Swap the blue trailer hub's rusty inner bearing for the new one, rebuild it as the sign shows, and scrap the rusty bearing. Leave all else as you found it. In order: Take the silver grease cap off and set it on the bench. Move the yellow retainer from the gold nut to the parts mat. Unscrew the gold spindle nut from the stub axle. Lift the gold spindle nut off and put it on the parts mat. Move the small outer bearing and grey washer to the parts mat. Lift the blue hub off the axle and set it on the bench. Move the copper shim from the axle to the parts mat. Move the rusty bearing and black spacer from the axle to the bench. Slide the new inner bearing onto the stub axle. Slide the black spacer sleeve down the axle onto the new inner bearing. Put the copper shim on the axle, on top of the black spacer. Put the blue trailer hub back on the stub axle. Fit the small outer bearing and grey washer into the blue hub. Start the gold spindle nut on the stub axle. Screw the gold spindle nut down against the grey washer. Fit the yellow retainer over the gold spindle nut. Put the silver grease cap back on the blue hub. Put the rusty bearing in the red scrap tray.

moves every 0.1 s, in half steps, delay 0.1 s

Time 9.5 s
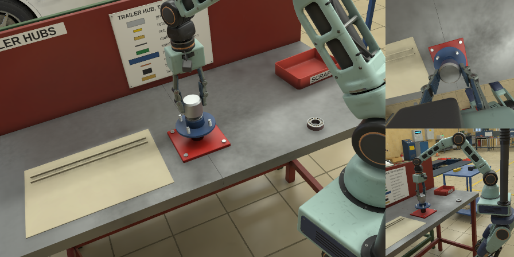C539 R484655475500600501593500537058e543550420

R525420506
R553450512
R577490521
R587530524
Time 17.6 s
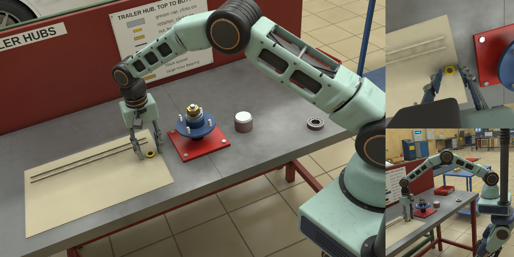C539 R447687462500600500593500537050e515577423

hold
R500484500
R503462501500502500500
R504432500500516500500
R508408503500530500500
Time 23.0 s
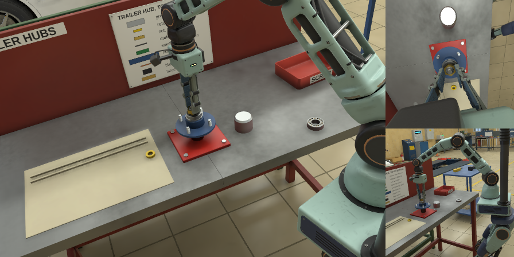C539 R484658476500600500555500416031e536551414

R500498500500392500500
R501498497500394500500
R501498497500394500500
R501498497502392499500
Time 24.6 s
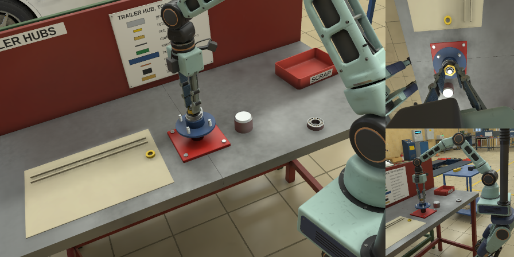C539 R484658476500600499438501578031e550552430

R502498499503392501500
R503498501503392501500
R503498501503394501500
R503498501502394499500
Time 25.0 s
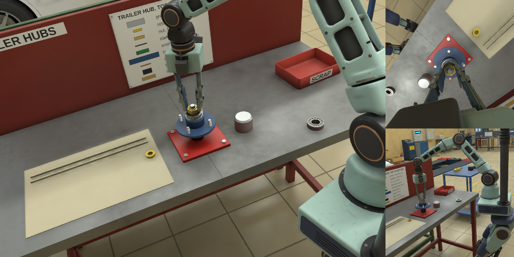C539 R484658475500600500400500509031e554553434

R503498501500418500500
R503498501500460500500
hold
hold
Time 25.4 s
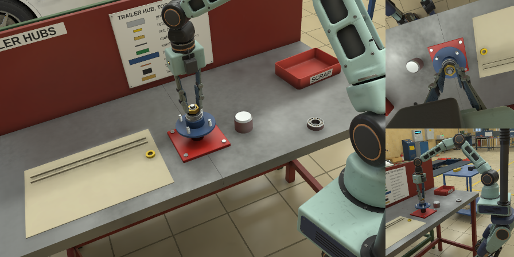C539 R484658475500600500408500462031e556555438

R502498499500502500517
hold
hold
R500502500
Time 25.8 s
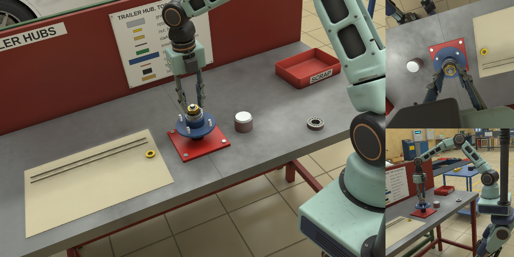C539 R484657475500600500407500462045e557555438

R500502500500508500500
R500502500500546500500
R500500500500584500500
R497500499500602500500
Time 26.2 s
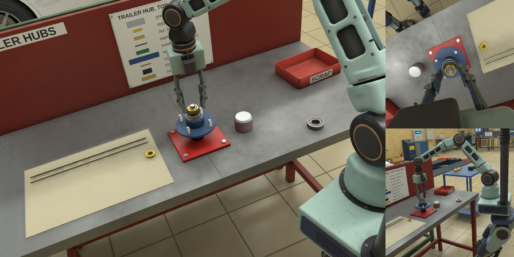C539 R484658476500600500401500485048e556554437

R498498501500606500500
R500500500500608500500
R500500500498606501500
R500500500498606501500
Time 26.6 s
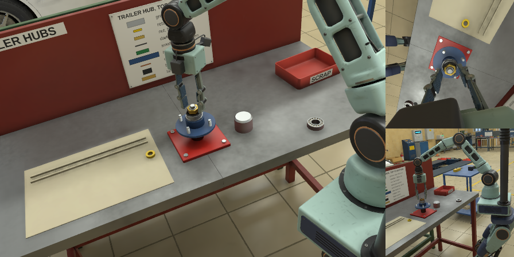C539 R484658475500600500420500560048e552552432

R500500500500606500500
R500500500500608500500
R500500500500606500500
R500500500500606500500
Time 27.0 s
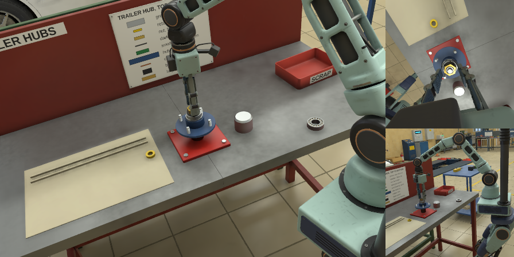C539 R484658475500600500488500599048e548551427

R499500498498608501500
R500500500498608501500
R500500500500606500500
R500500500500606500500
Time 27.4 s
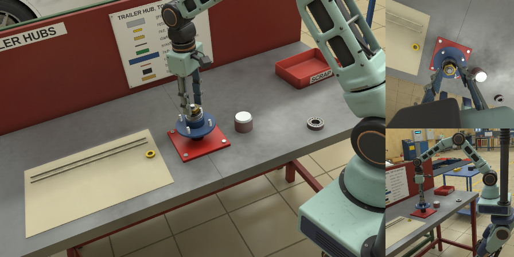C539 R484658476500600500564500577048e545551424

R500500500498606501500
R500500500498606501500
R500502500500608500500
R499502498500606500500
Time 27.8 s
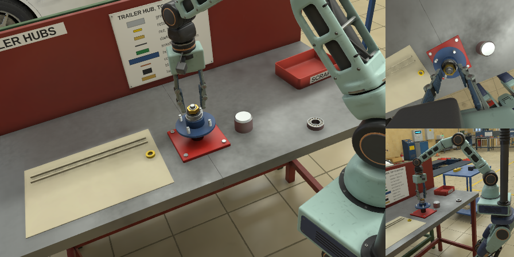C539 R484657476500600500600500508048e541551420

R499500498498606501500
R500500500498606501500
R501500502500608500500
R500500500500608500500
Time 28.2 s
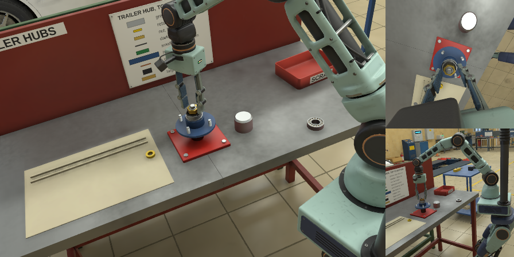C539 R484658475500600500575500434048e538551416

R500500500500606500500
R500500500500606500500
R498500501498600501500
R500502500500562500500
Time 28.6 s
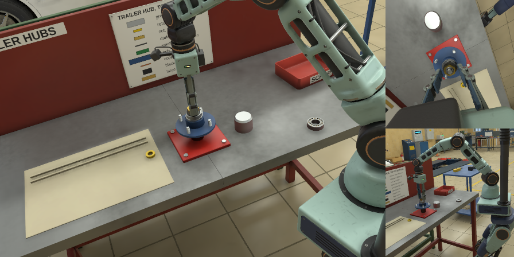C539 R484658475500600500504500400048e534552412

R500502500
R499500498500502500500
hold
R500500500500500500460
R500500500500500500460
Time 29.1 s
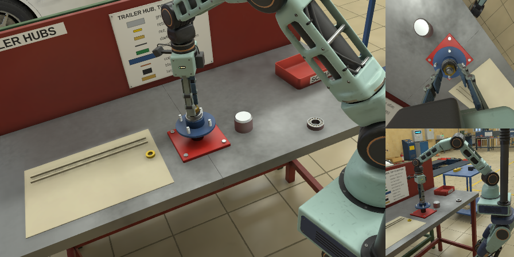C539 R484658475500600500486500401048e532552411

R500500500500500500460
R500500500500500500460
hold
hold
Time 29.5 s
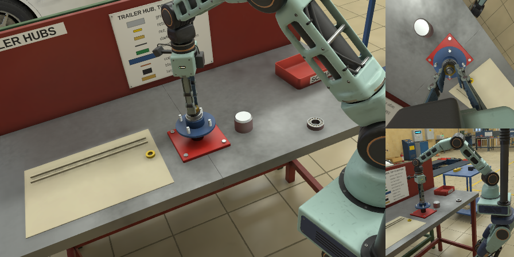C539 R484658476500600500486500401031e532552411

R502500499500492500500
R502500499500454500500
R502500499500414500500
R502500499500396500500
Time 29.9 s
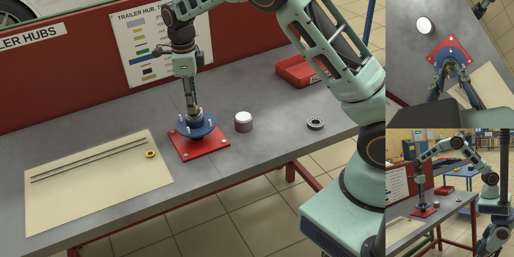C539 R484658476500600500500500400031e533552411

R502500499502394499500
R502500499502392499500
R502500499502394499500
R502500499502392499500
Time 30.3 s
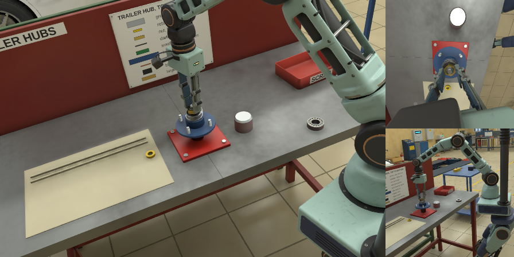C539 R484658476500600500571500429031e537551415

R502498499502392499500
R502498499502390499500
R502498499502392499500
R502498499502394499500
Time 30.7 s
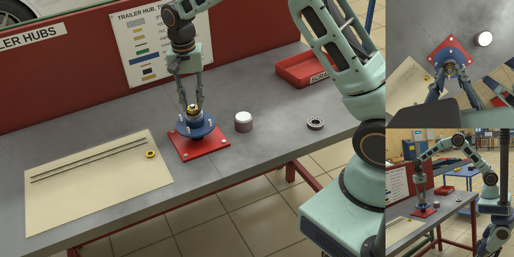C539 R484658476500600500600500503031e541551419

R502498499500394500500
R502498499500392500500
R502498499502392499500
R502498499502394499500
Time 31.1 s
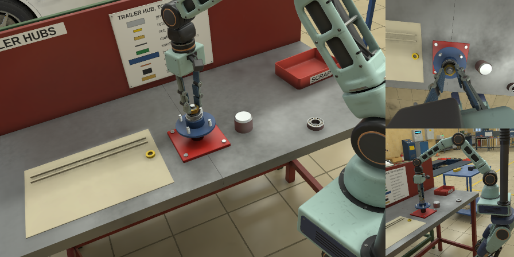C539 R484658476500600500568500574031e544551423

R502498499502392499500
R502498499502392499500
R502498499502394499500
R502498499502392499500
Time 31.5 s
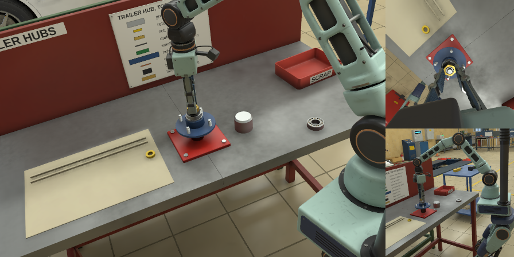C539 R484658476500600499494501600031e548551427

R502498499502392499500
R502498499503394501500
R502498499503392501500
R502498499503392501500
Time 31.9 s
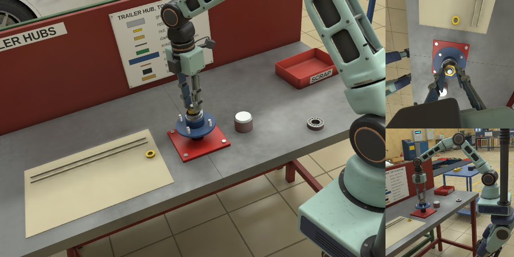C539 R484658476500600499424501565031e551552431

R502498499503392501500
R502498499500394500500e524510526
R502498499500400500500
R502498499500438500500
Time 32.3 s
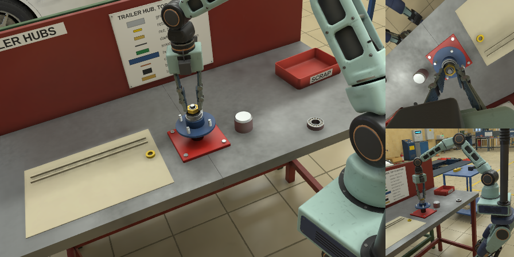C539 R484658476500600500401500490031e555554436

R502500499500478500500
hold
hold
R502500499500500500517
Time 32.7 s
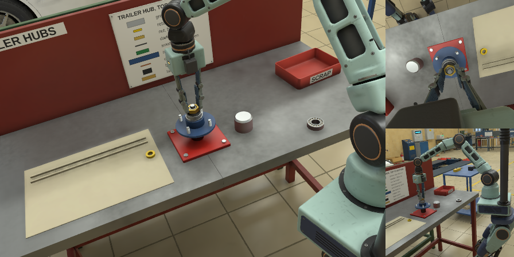C539 R484658476500600500407500462031e557555438

hold
hold
hold
R500500500
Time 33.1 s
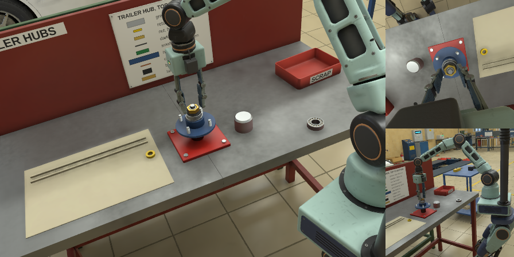C539 R484657475500600500407500462048e557555438

hold
R500500500500524500500
R500500500500568500500
R500500500500596500500
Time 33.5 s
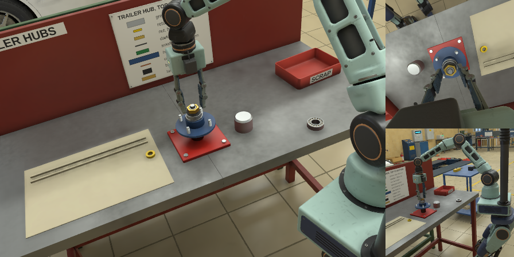C539 R484658475500600500403500476048e556555437

R500500500500604500500
R500500500500608500500
R500500500498608501500
R500498500498608501500
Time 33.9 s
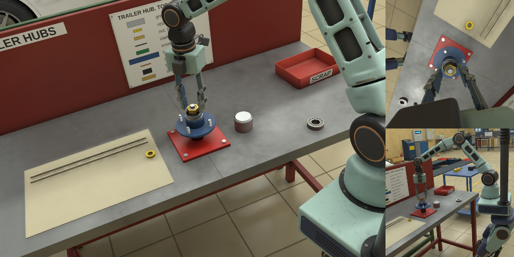C539 R484658475500600500415500552048e553553433

R500500500500606500500
R498500501500606500500
R498500501500608500500
R500500500500608500500
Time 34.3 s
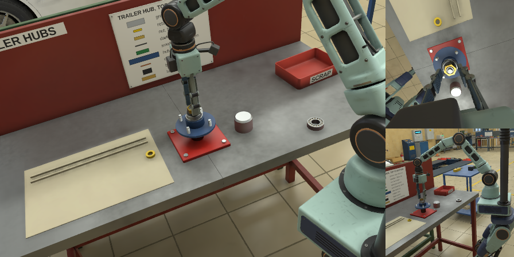C539 R484658476500600500478500598048e549551428

R500500500498606501500
R500500500498606501500
R500500500500606500500
R499500498500606500500
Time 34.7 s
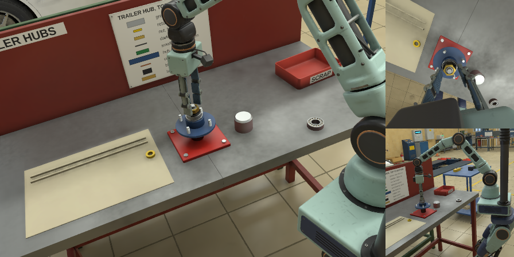C539 R484658476500600500555500583048e546551424

R500500500498608501500
R501502502498608501500
R500502500500608500500
R499500498500606500500
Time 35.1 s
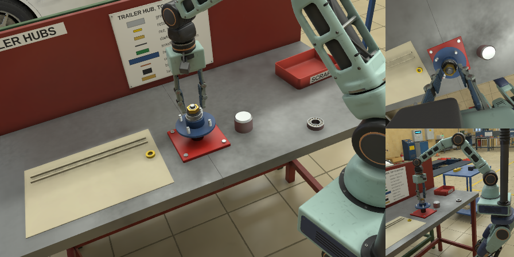C539 R484658476500600500598500518048e542551420

R499500498500606500500
R500500500498608501500
R500500500498606501500
R501500502500606500500
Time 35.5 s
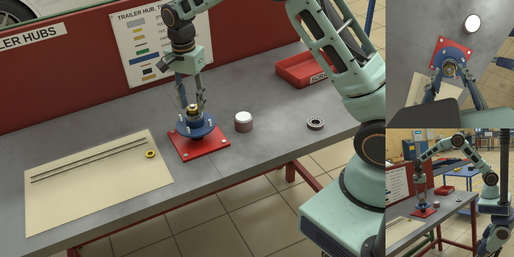C539 R484658475500600500581500441048e538551416

R500500500500606500500
R500500500500606500500
R500502500498608501500
R500502500498584501500
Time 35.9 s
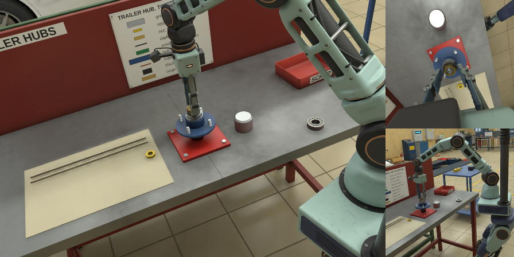C539 R484658476500600500514500401048e534552413

R500500500500540500500
hold
R499500498500500500500
hold
R500500500500500500460
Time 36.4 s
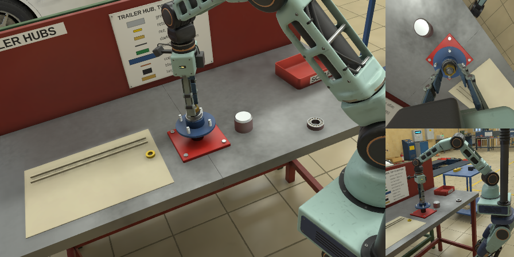C539 R484658475500600500486500401048e533552411

R500500500500500500460
R500500500500500500460
R500500500500500500462
hold
